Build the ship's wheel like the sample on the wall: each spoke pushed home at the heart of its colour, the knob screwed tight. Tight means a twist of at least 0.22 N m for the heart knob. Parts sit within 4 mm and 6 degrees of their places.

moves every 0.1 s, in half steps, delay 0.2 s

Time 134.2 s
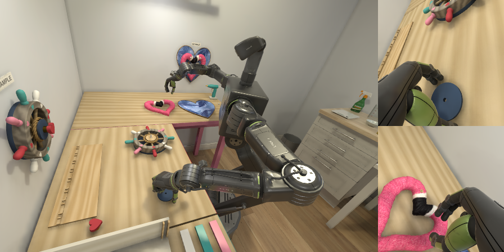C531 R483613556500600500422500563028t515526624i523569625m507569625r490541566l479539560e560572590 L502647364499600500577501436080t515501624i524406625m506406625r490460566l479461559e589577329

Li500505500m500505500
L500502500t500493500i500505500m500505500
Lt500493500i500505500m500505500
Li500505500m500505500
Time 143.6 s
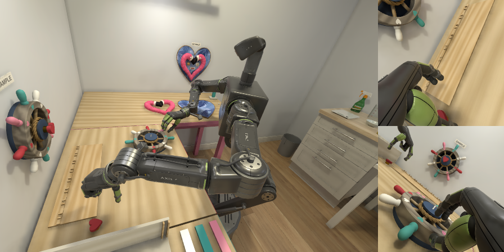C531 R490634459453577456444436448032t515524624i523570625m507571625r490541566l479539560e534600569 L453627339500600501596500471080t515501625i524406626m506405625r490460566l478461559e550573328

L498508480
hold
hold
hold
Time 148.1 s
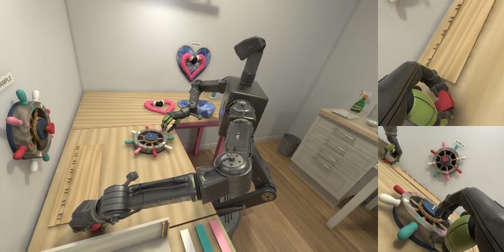C531 R490634459453577456444436448032t515524624i523570625m507571625r490541566l479539560e534600569 L450645327500600500597500474029t515479624i524434626m506436625r490460566l479461559e543575330

L502480502m500504499r500500497
L504464504500498502500t502489498l500500498
L503444510500494502500r500500497l500500498
L507432531500484500500
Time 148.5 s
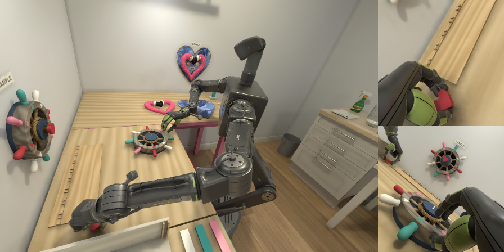C531 R490634459453577456444436448032t515524624i523570625m507571625r490541566l479539560e534600569 L450644327500600500597500474028t514478624i524433626m506436625r490460562l479460555e544575330

L514428564500472498500m500503499r500500497l500499498
L518442594500464500500t502487498l500499498
L523466611500460500500t502486497i498509497m500504498r500499498
L524486619502460500500t503483496i498511497m500505498l500499498
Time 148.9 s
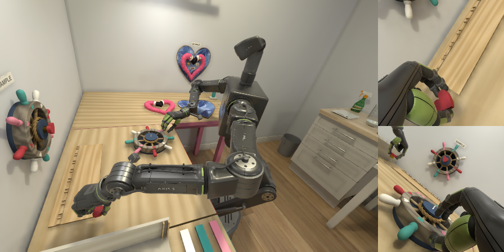C531 R490634459453577456444436448032t515524624i523570625m507571625r490541566l479539560e534600569 L451631334500600500599500486028t515478624i524434626m506436625r491460559l479460553e550573329

L524494623502460500500
L523496627502458500500r499499499
Re500500500 L523498627500458500500t502484496e423494524
L523498627500458500500e404490536
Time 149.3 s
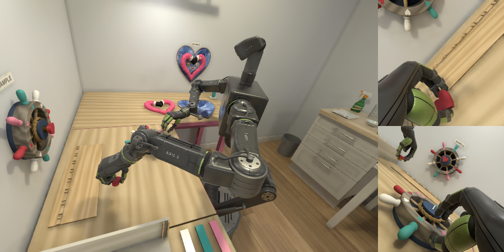C531 R490634459453577456444436448032t515524624i523570625m507571625r490541566l479539560e534600569 L456626359500600500599500516027t515477624i524433626m506437625r491459557l478459551e549573329

L523496627502458500500r500498499e392490553
L525500627502458498500
L525498625500456498500
L525498625500456498500
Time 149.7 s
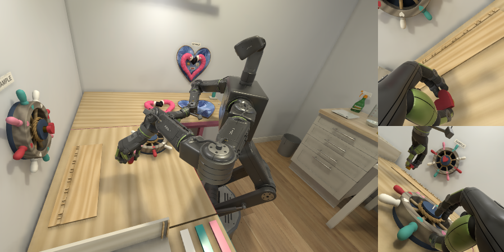C531 R490634459453577456444436448032t515524624i523570625m507571625r490541566l479539560e534600569 L461626387499600500589501546027t515477624i524433626m506436625r490458556l478458551e529572336

Re500500500 L525498625502458498500e393486622
L527498627502460498500e408458635
L527496625500458500500e424438649
L524496615500460500500e447442645
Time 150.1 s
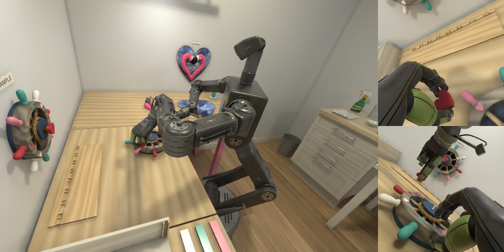C531 R489634459453577456444436448032t515524624i523570625m507571625r490541566l479539560e534600569 L466627414500600500570500571027t515477624i524433626m506436625r490457556l478458551e504571359

L520496597500468500500e469452623
L515498566500480500500e485470583
L507498529502490500500e496484542
Le499498506
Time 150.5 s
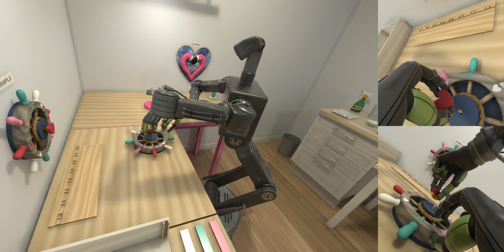C531 R490634460453576456444436448032t515524624i523570625m507571625r490541566l479539560e534600569 L470626439500600499547501588027t515477624i524433626m506436625r490457556l478458551e491559389

Lt501489498i498509498m500502500
L502498498
R500504500 L502500498
R498514500502500500500 L500504496m500503499e502490500
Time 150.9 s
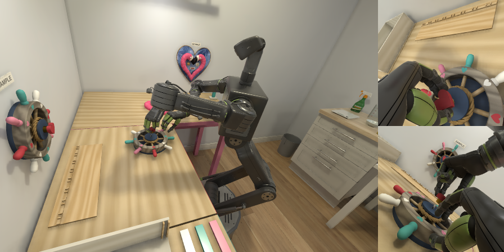C531 R490634459453576456444436448032t515524624i523570625m507571625r490541566l479539560e534600569 L471626442500600500543500590027t515477624i524433626m506436625r490457556l478458551e491557394

R496520498 L499506492502500502500e503490494
R496524498 L499508490504500502500e503492490
R498524498500500502500 L501510490e503492494
R500522498 L503508494
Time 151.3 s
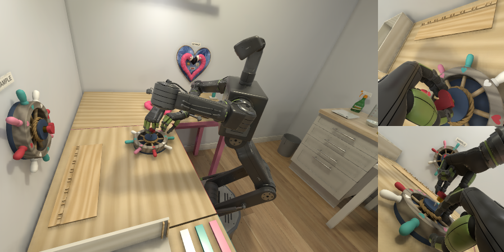C531 R489637459453577456444436448032t515524624i523570625m507571625r490541566l479539560e535603568 L471628441499600501543500590028t515478624i524433626m506436625r490457556l478458551e491556393

R502516500 L502506500
R502512500m500499501 L502506500
R500512500
R500512498m499497501 L500502498
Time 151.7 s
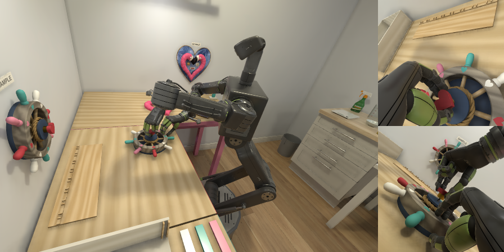C531 R488641459452576456445435448033t515524624i523571625m507572625r490541566l479539560e536606567 L471630441499600501543499590028t515478624i524433626m506436625r490457556l478458551e491555393

Ri501499500 L500500498
Rm499496501
R500512500
Ri500498500m500495501
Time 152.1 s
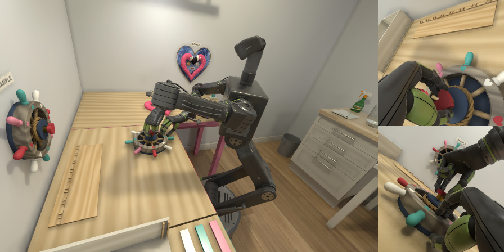C531 R489641459452575455445434448034t515524624i524571626m506573625r490541566l479539560e537606567 L471630441499600501543499590028t515477624i524433626m506436625r490457556l478458551e491556393

hold
Rm500494500 L500498496
Ri499498499
Rm499493499
Ri499498499
hold
